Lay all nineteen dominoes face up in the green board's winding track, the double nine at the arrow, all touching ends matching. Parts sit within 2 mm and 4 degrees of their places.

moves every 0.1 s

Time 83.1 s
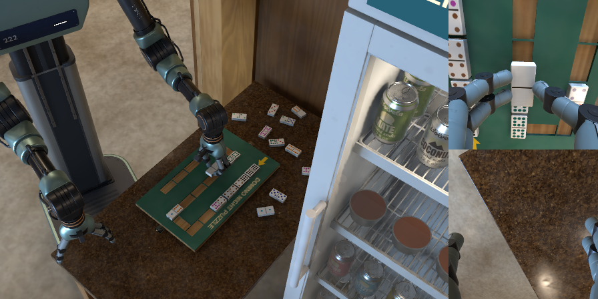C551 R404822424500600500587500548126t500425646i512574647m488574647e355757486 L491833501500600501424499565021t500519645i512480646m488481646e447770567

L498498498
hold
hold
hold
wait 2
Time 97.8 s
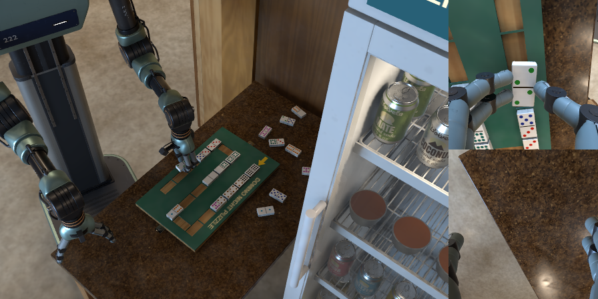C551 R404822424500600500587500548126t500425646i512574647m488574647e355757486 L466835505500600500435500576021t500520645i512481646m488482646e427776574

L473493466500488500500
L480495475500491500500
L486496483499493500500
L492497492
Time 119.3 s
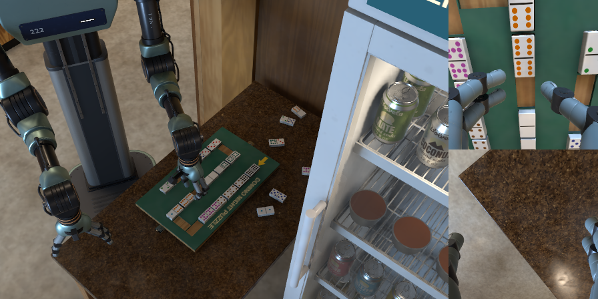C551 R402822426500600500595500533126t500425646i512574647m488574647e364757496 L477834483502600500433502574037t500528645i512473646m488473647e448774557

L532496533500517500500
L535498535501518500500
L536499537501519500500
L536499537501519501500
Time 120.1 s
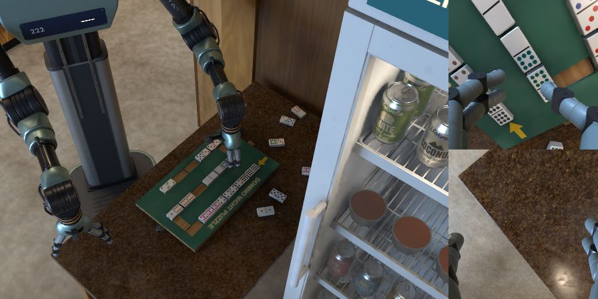C551 R402822426500600500595500533126t500425646i512574647m488574647e364757496 L507834513501600500482501598037t500528645i512473646m488473647e478767586

L535499537500518500500
L535499537501518500500
L536499537501519500500
L536499537500519500500
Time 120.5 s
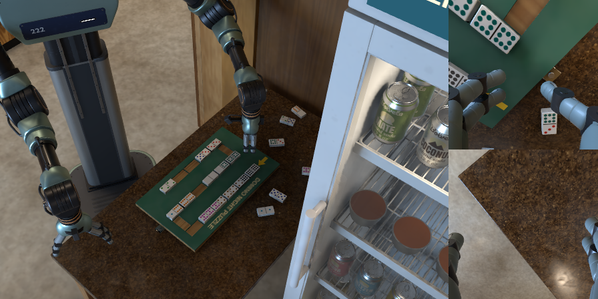C551 R402822426500600500595500533126t500425646i512574647m488574647e364757496 L523834529501600500509500600037t500528645i512473646m488473647e492754598

L535499537500519500500
L535498537500519500500
L535498537500519500500
L536498537500519500500
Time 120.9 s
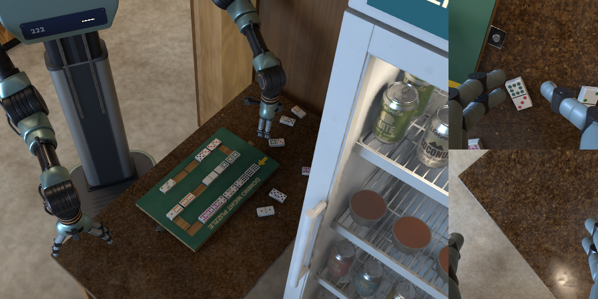C551 R402822426500600500595500533126t500425646i512574647m488574647e364757496 L538834544501600500537500593037t500528645i512473646m488473647e502739605

L536499537500519500500
L535499537500519500500
L534499537500519500500
L535498537500519500500
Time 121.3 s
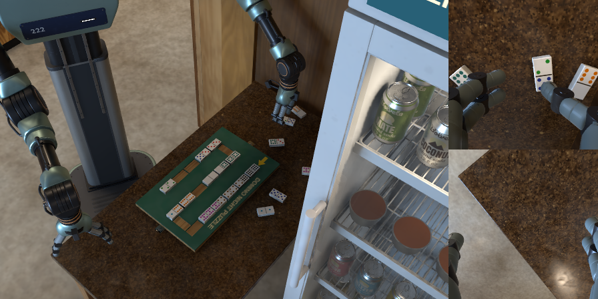C551 R402822426500600500595500533126t500425646i512574647m488574647e364757496 L554834560500600500561500579037t500528645i512473646m488473647e507730606

L532499535500518500500
L528501530500516500500
L520503523501512500500
L513502515501508499500
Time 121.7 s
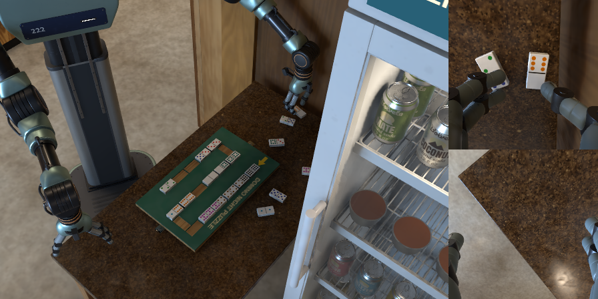C551 R402822426500600500595500533126t500425646i512574647m488574647e364757496 L565835571499600500576501565037t500528645i512473646m488473647e507732604

L506500508500504499500
L501499503
hold
hold
hold
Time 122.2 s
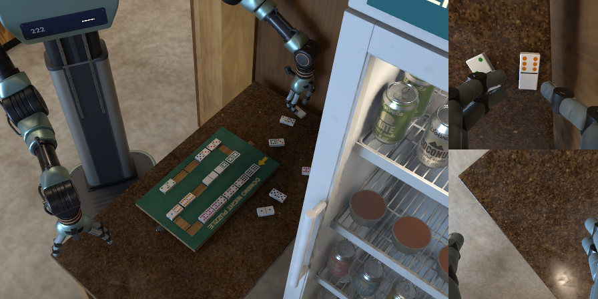C551 R402822426500600500595500533126t500425646i512574647m488574647e364757496 L566836573500600500577500564037t500528645i512473646m488473647e507733603

hold
L498498501
hold
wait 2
L501507504m500501500
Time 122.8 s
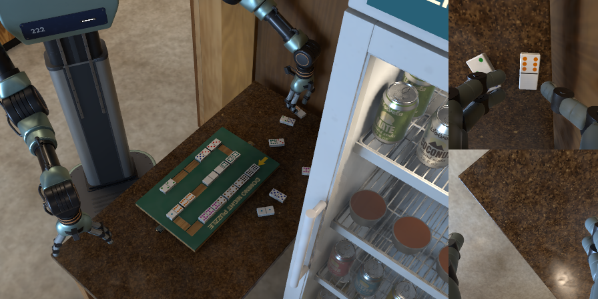C551 R402822426500600500595500533126t500425646i512574647m488574647e364757496 L566835573500600500577500564037t500528645i512473646m488473647e507733603

L503517507t500496499i500503499m500504499
L501520505t500499500i500501500m500501500
L500516502t500496499i500503499m500503499
L499509501t500499501i500502501m500502500
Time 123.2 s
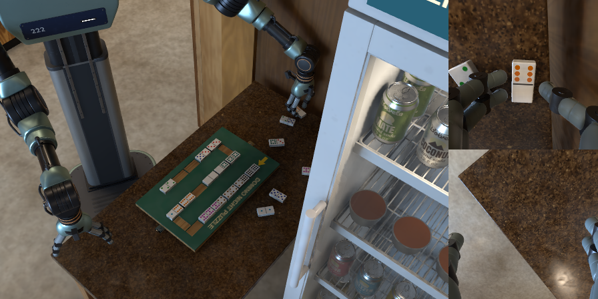C551 R402822426500600500595500533126t500425646i512574647m488574647e364757496 L567843574499600500577501564033t500526645i512475646m488475646e504741597

Lt500497501i500503501m500504500
Lt500497501i500503501m500504501
Lt500496500i500505500m500504500
L499499500t500495500i500505500m500505500
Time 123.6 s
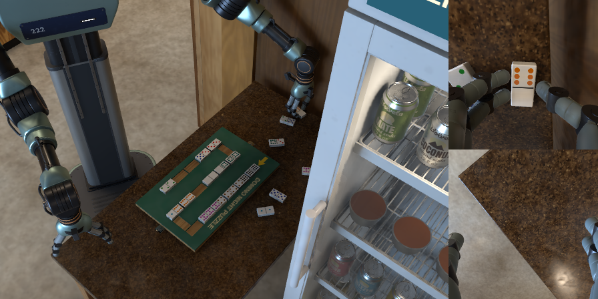C551 R402822426500600500595500533126t500425646i512574647m488574647e364757496 L567844575500600500577500564026t500522645i512479647m488479647e504742596

Lt500495500i500505500m500505500
Lt500499500i500501500m500501500
Lt500495498i500503499m500503499
L499497501t500491496i500506497m500506497
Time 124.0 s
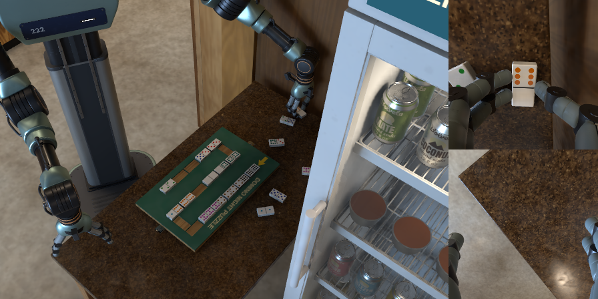C551 R402822426500600500595500533126t500425646i512574647m488574647e364757496 L567844574500600500577500564023t500520646i512481647m488481647e504742596

L499490501t500489496i500508497m500508497
L498483500
L492484495500497500500i500508498m500508498
L486490488500493500500
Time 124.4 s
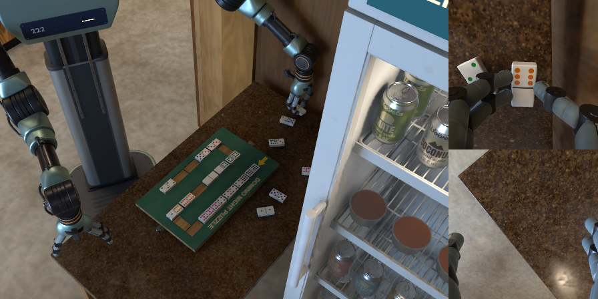C551 R402822426500600500595500533126t500425646i512574647m488574647e364757496 L566839573500600500575500566021t500520645i512481646m488481646e505737601

L478494480500488500500
L470497472500484500500
L464498467500480500500
L461499464500478500500
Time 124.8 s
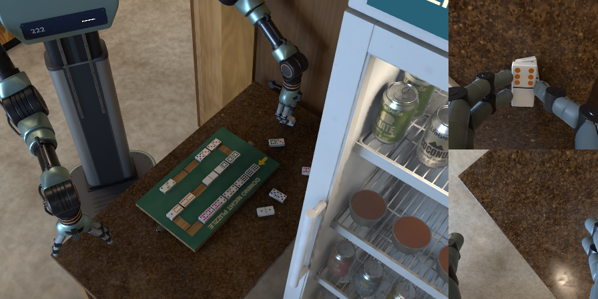C551 R402822426500600500595500533126t500425646i512574647m488574647e364757495 L553839560500600500557499582021t500520645i512481646m488481646e505735605

L460499463500477500500
L459498461500476500500
L460496462499477500500
L460495462499477501500
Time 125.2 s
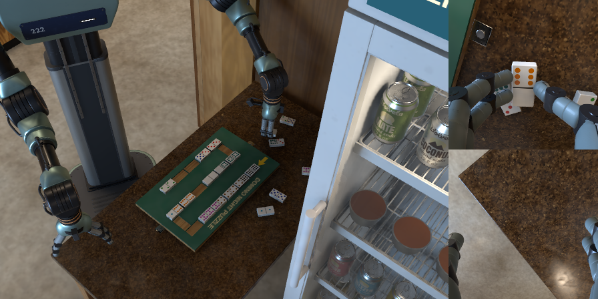C551 R402822426500600500595500533126t500425646i512574647m488574647e364757496 L536838544500600500526500596021t500520645i512481646m488481646e501741605

L460492462500477501500
L460491462500477500500
L460493463500477500500
L459497462500477500500
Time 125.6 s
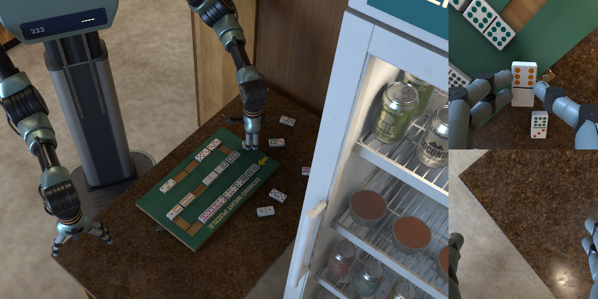C551 R402822426500600500595500533126t500425646i512574647m488574647e364757496 L522836529500600500497500600021t500520645i512481646m488481646e493753600

L460499462500477500500
L459499461500477500500
L460498463500477500500
L460497462500477500500
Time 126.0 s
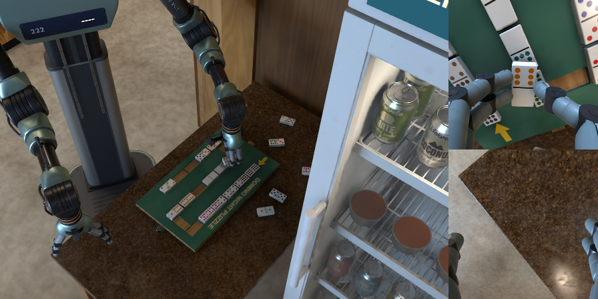C551 R402822426500600500595500533126t500425646i512574647m488574647e364757496 L503835511500600500459499591021t500520645i512481646m488481646e478766587

L460496462500477500500
L460494463500478500500
L463494466500480500500
L467494470500482500500
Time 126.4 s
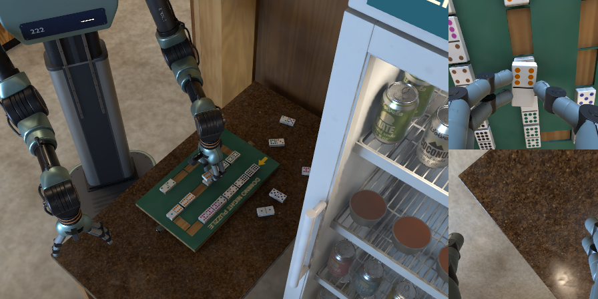C551 R402822426500600500595500533126t500425646i512574647m488574647e364757496 L487834495499600500433499574021t500520645i512481646m488481646e462774572

L475495478500486499500
L483496485499490499500
L491498492499495500500
L497499498
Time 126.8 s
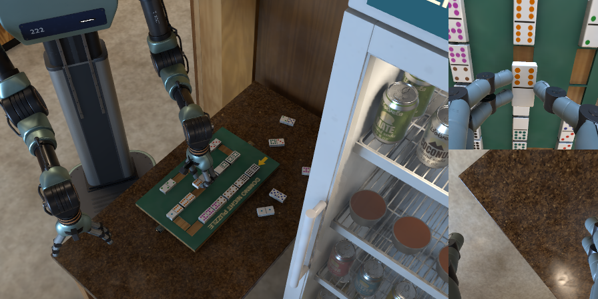C551 R402822426500600500595500533126t500425646i512574647m488574647e364757496 L481833489500600500424500565021t500520645i512481646m488481646e455775565

hold
L499499501500500500500
L499500500
L496507497
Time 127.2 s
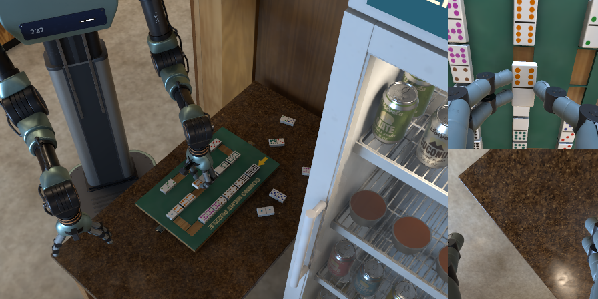C551 R402822426500600500595500533126t500425646i512574647m488574647e364757496 L481833489500600500424500565021t500520645i512481646m488481646e454775564

L494513494
L495516495
L497514498t500492497i500506498m500506498
L499509501t500497499i500502499m500502499
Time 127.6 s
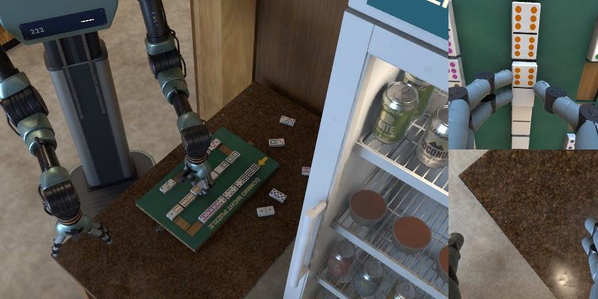C551 R402822426500600500595500533126t500425646i512574647m488574647e364757496 L479839487500600500424500565021t500520645i512481646m488481646e453775562

L500505501500500499500t500501500i500499500m500499500
L500502501t500502500i500498500m500498500
Lt500503500i500497500m500497500
Lt500504500i500496500m500496500
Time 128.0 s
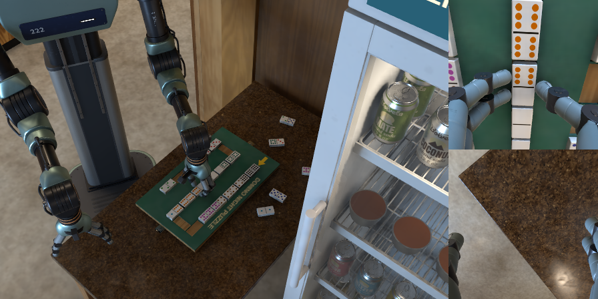C551 R402822426500600500595500533126t500425646i512574647m488574647e364757496 L480841487500600500424500565027t500523645i512479647m488479647e452775562

L499499501t500505500i500494500m500494500
Lt500504500
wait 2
Lt500501500
hold
L500500500
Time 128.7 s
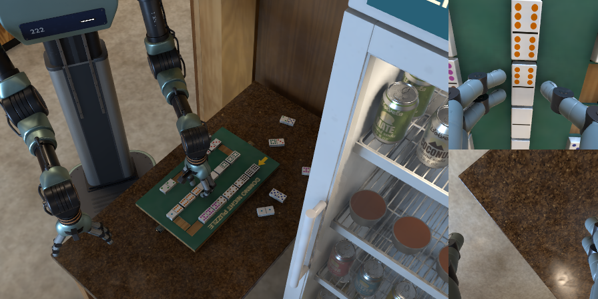C551 R402822426500600500595500533126t500425646i512574647m488574647e364757496 L480841487500600500424500565037t500528645i512474646m488474646e452775562

hold
L500499501
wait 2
L499492501
L500485502500499500500
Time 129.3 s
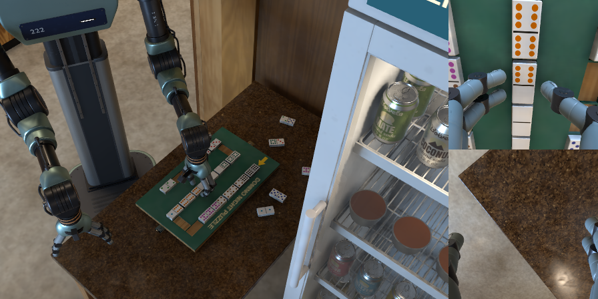C551 R402822426500600500595500533126t500425646i512574647m488574647e364757496 L480839487500600500424500565037t500528645i512474646m488474646e452775562

L506484505500494500500
L513488511500487500500
L522491518500477500500
L530493525500468500500
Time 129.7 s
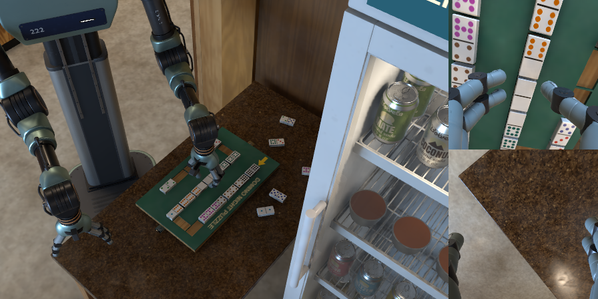C551 R402822426500600500595500533126t500425646i512574647m488574647e364757496 L487834493500600500410500544037t500528645i512474646m488474646e458774567

L536496529500462500500
L540498532500459500500
L541499533500457500500
L541499534499456500500
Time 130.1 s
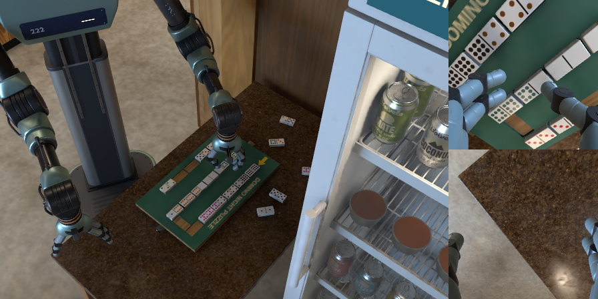C551 R402822426500600500595500533126t500425646i512574647m488574647e364757496 L502834504500600501400500493037t500528645i512474646m488474646e474770579

L542499533499456500500
L541499532500457500500
L541499533500456500500
L541499534500456500500
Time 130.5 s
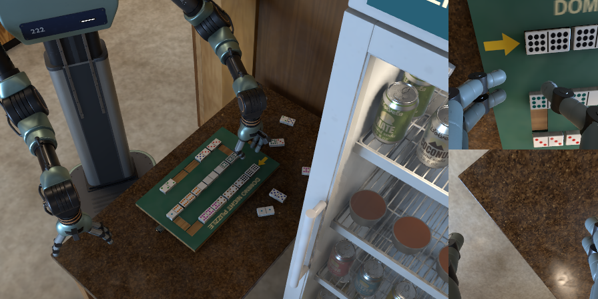C551 R402822426500600500595500533126t500425646i512574647m488574647e364757496 L522834520500600500430500428037t500528645i512474646m488474646e489759590

L540498533500457500500
L540498533500456499500
L537500531500460499500
L533502527500464500500
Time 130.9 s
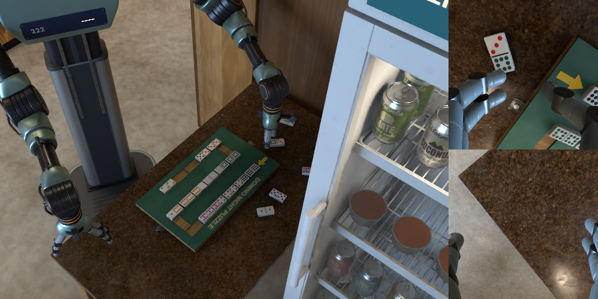C551 R402822426500600500595500533126t500425646i512574647m488574647e364757496 L539835533500600500484500401037t500528645i512474646m488474646e499748597

L525502521500472500500
L517501514500481499500
L508500508500491499500
hold
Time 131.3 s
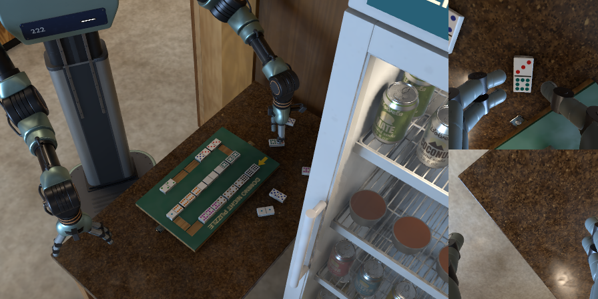C551 R402822426500600500595500533126t500425646i512574647m488574647e364757496 L545835538500600499508499400037t500528645i512474646m488474646e501745597

L499499501500500500500
hold
hold
L497508500t500497500i500502500m500502500
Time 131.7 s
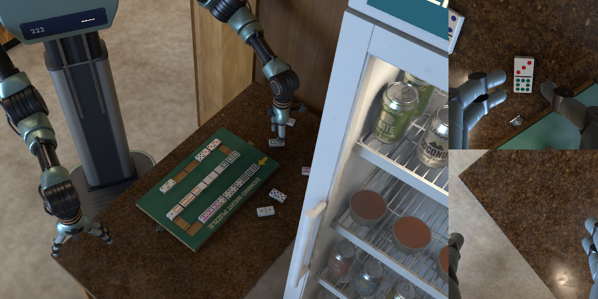C551 R402822426500600500595500533126t500425646i512574647m488574647e364757496 L546836538500600500507500400037t500528645i512474646m488474646e501745597

L496517500
L497519500501500500500i500502500m500502500
L498515500t500497500i500502500m500503500
L499510501t500497500i500503500m500503500
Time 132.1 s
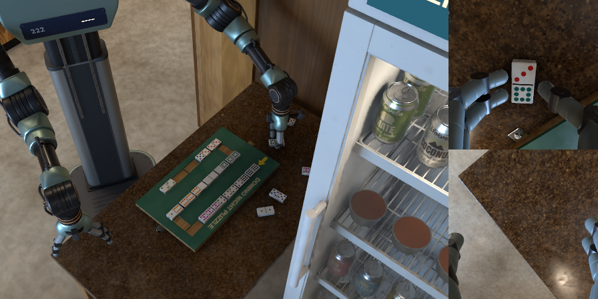C551 R402822426500600500595500533126t500425646i512574647m488574647e364757496 L545844538499600500507501400031t500524645i512476646m488476646e498751593

L499504501t500495500i500505500m500505500
Lt500495500m500505500
Lt500495500i500505500m500505500
Lt500501500i500505500m500500501
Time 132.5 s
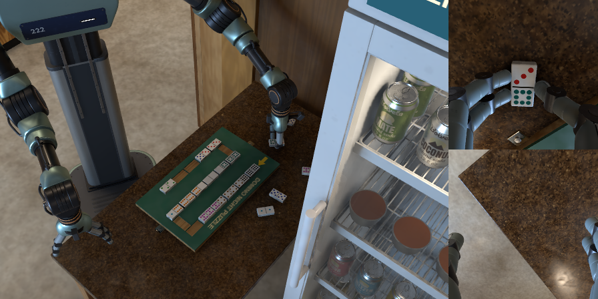C551 R402822426500600500595500533126t500425646i512574647m488574647e364757496 L545844538500600500507501400023t500520646i512480647m488480647e497752592

Lt500497499i500502499m500502499
Lt500493497i500504498m500505498
Lt500488496i500506498m500508497
L499497501i500507498
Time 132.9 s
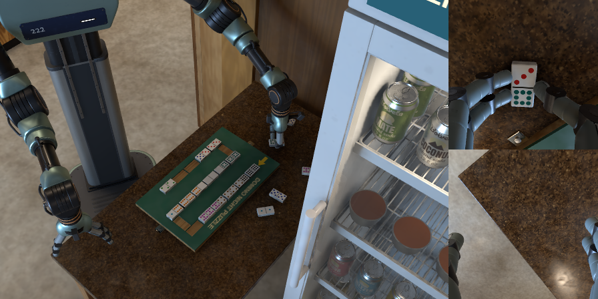C551 R402822426500600500595500533126t500425646i512574647m488574647e364757496 L545844538500600501507501400022t500519645i512480646m488481646e497752592

L499490501
L498483501i500508498m500508498
L497483500500506499500
L494489499500513500500
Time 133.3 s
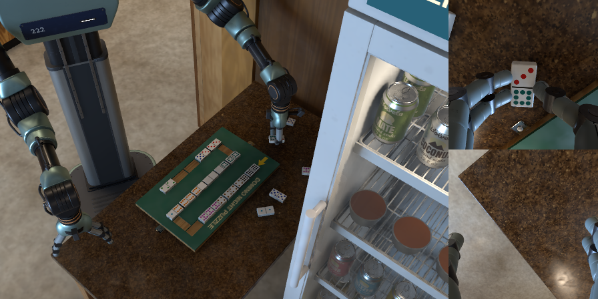C551 R402822426500600500595500533126t500425646i512574647m488574647e364757496 L544839538501600500501500400021t500519645i512481646m488481647e499748595

L491495498500523500500
L488497498500531500500
L485497497499538501500
L484495496499541501500
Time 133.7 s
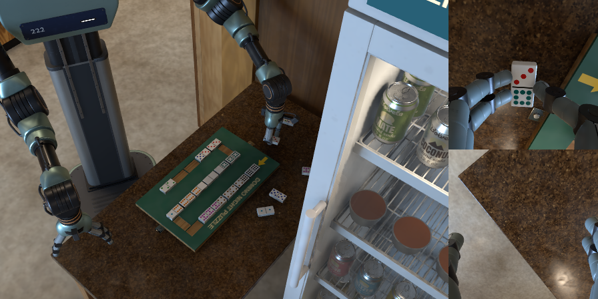C551 R402822426500600500595500533126t500425646i512574647m488574647e364757496 L539838537500600500456500410021t500519645i512481647m488481647e499748598

L483496496500543500500
L483497496500543500500
L482498496500543501500
L483499497500543500500
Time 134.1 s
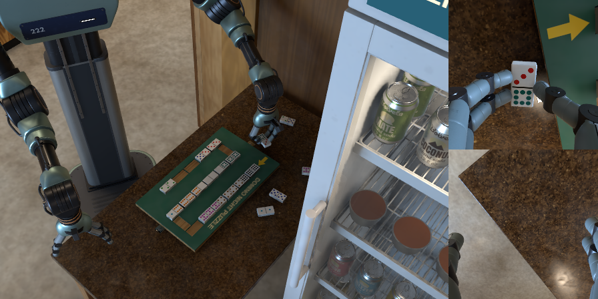C551 R402822426500600500595500533126t500425646i512574647m488574647e364757496 L532837535500600500411500454021t500519645i512481647m488481647e497749599

L483499497499543500500
L483499496499543501500
L483499496500543500500
L483498496500544500500
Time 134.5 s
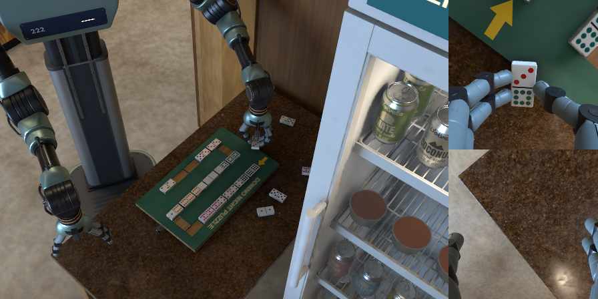C551 R402822426500600500595500533126t500425646i512574647m488574647e364757496 L526838533499600500400499509021t500519645i512481647m488481647e495750601

L484494496500543500500
L483492496500543501500
L483494497500543500500
L483497497500543500500
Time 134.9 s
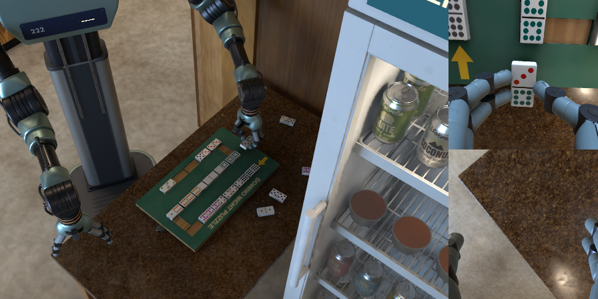C551 R402822426500600500595500533126t500425646i512574647m488574647e364757496 L519836531500600500430499572021t500519645i512481647m488481647e493751602

L483498496500543500500
L483498496500543501500
L484498496500543500500
L484496496499543500500
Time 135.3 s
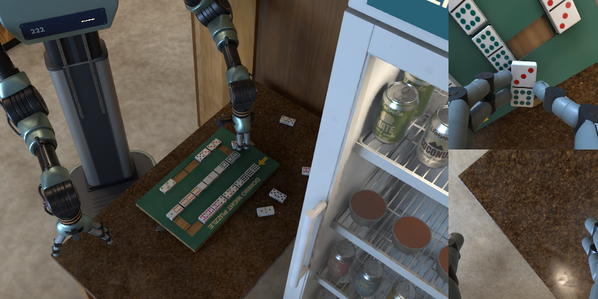C551 R402822426500600500595500533126t500425646i512574647m488574647e364757496 L512835529500600500486500599021t500519645i512481647m488481647e490754602

L483495497500543500500
L483494497500543500500
L484495496500540500500
L487495497500535500500
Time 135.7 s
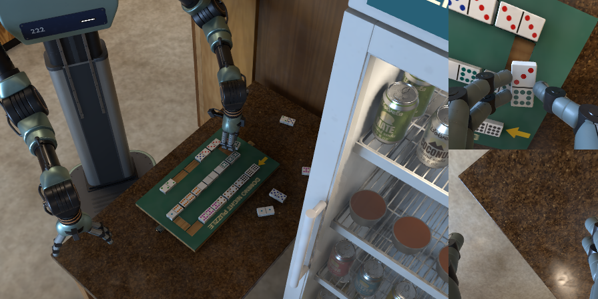C551 R402822426500600500595500533126t500425646i512574647m488574647e364757496 L506833527500600501545500589021t500519645i512481647m488481647e486757602

L489495497500526500500
L492496499500518500500
L496498499500510500500
L498499500
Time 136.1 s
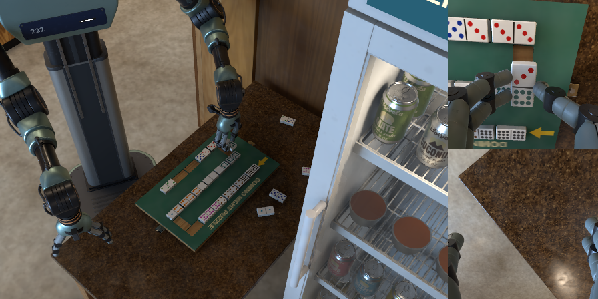C551 R402822426500600500595500533126t500425646i512574647m488574647e364757496 L503833527500600501565500576021t500519645i512481647m488481647e485758602

hold
hold
L495506504499500501500
L492513507498501501500
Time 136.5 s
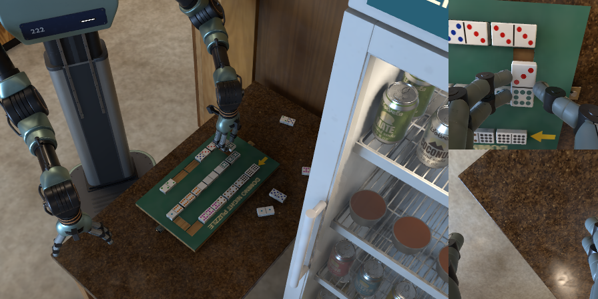C551 R402822426500600500595500533126t500425646i512574647m488574647e364757496 L502835527499600500565501576021t500519645i512481647m488481647e484758603

L493516506498501501500
L497514503t500492498i500506498m500506499
L499510501t500497499i500502499m500502499
L499505499t500501500i500499500m500499500
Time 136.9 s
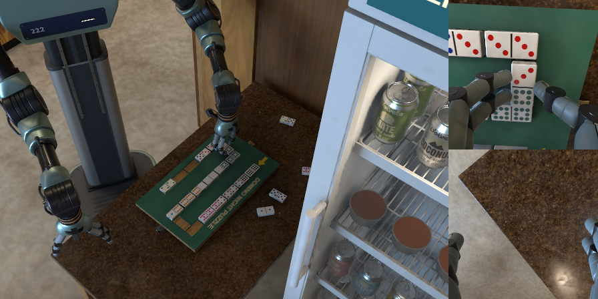C551 R402822426500600500595500533126t500425646i512574647m488574647e364757496 L501840528498600499565502576023t500520645i512480647m488480647e481760603

L499502500t500502500i500498500m500498500
Lt500503500i500497500m500497500
Lt500504500i500496500m500496500
Lt500507500i500495500m500495500
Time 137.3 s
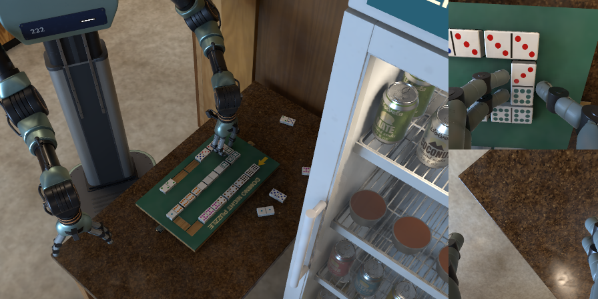C551 R402822426500600500595500533126t500425646i512574647m488574647e364757496 L501841528498600499565502576030t500523645i512477647m488477647e480761603

Lt500505500
hold
L499497501
L499491501
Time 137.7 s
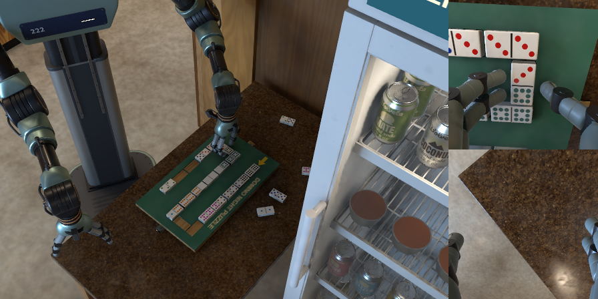C551 R402822426500600500595500533126t500425646i512574647m488574647e364757496 L501840528498600499565502576037t500527645i512474647m488474647e480761603

L500485501
L505485504500499500500
L512489509500497500500
L522491515500496500500
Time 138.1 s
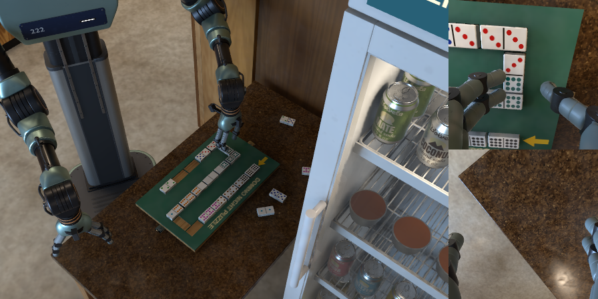C551 R402822426500600500595500533126t500425646i512574647m488574647e364757496 L505835531498600499563502577037t500527645i512474647m488474647e486755605

L529493519500496500500
L536495523500495499500
L538498525500494499500
L540499527500493500500
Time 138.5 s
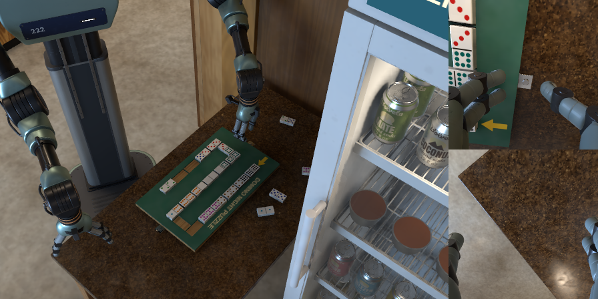C551 R402822426500600500595500533126t500425646i512574647m488574647e364757496 L521834541499600499557502582037t500527645i512474647m488474647e498741609

L540499527500493500500
L539498526501494499500
L539498526501494499500
L541499527500493499500
